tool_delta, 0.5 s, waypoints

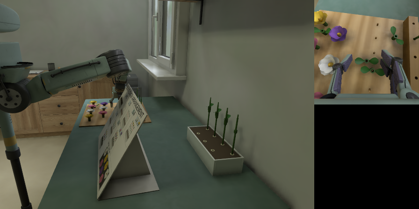R -247 417 1271, -19 84 51, 94 0 34, 76. Base. Camera 465, 1 31 95, 100 -2 0

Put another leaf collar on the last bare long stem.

R495500508500500500486 B500500500
